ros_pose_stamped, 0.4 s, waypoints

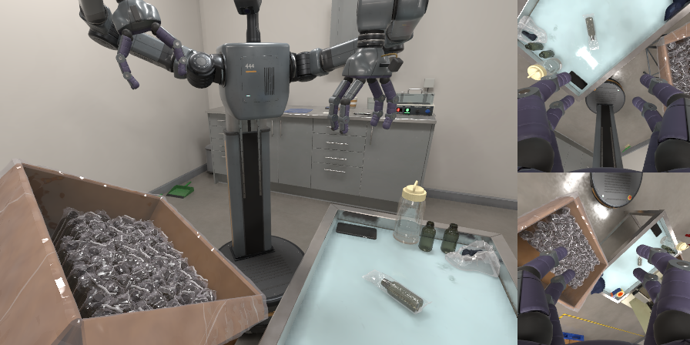R 423 -393 611, 5 23 -97, -5 97 22, 113, tips 22 -69 176, 22 63 176, -22 63 176, -22 -63 176. L 664 86 480, 0 -2 -100, 4 -100 2, 113, tips 22 69 176, 22 -64 176, -22 -64 176, -22 64 176. Camera 1244 -386 619, -89 29 -36, 32 95 -3
right_pose: {position: {x: 0.4235, y: -0.3926, z: 0.6112}, orientation: {x: -0.022, y: 0.993, z: 0.113, w: 0.029}}
right_gripper: {position: 0.1134}
right_thumb: {thumb_x: 0.0221, thumb_y: -0.0692, thumb_z: 0.1761}
right_index: {index_x: 0.0221, index_y: 0.0634, index_z: 0.1761}
right_middle: {middle_x: -0.0221, middle_y: 0.0634, middle_z: 0.1761}
right_ring: {ring_x: -0.0221, ring_y: -0.0634, ring_z: 0.1761}
left_pose: {position: {x: 0.6641, y: 0.0862, z: 0.4798}, orientation: {x: 1.000, y: 0.022, z: -0.001, w: 0.009}}
left_gripper: {position: 0.1135}
left_thumb: {thumb_x: 0.0221, thumb_y: 0.0691, thumb_z: 0.1763}
left_index: {index_x: 0.0221, index_y: -0.0635, index_z: 0.1761}
left_middle: {middle_x: -0.0221, middle_y: -0.0635, middle_z: 0.1761}
left_ring: {ring_x: -0.0221, ring_y: 0.0636, ring_z: 0.1761}

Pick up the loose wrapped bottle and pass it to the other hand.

right_pose: {position: {x: 0.4408, y: -0.4011, z: 0.5833}, orientation: {x: -0.050, y: 0.964, z: 0.250, w: 0.067}}
right_gripper: {position: 0.0920}
right_thumb: {thumb_x: 0.0221, thumb_y: -0.0553, thumb_z: 0.1760}
right_index: {index_x: 0.0221, index_y: 0.0546, index_z: 0.1760}
right_middle: {middle_x: -0.0221, middle_y: 0.0546, middle_z: 0.1760}
right_ring: {ring_x: -0.0221, ring_y: -0.0546, ring_z: 0.1760}
left_pose: {position: {x: 0.7043, y: 0.1151, z: 0.3914}, orientation: {x: 0.999, y: 0.045, z: 0.007, w: 0.024}}
left_gripper: {position: 0.1003}
left_thumb: {thumb_x: 0.0221, thumb_y: 0.0652, thumb_z: 0.1762}
left_index: {index_x: 0.0221, index_y: -0.0565, index_z: 0.1761}
left_middle: {middle_x: -0.0221, middle_y: -0.0565, middle_z: 0.1761}
left_ring: {ring_x: -0.0221, ring_y: 0.0565, ring_z: 0.1761}
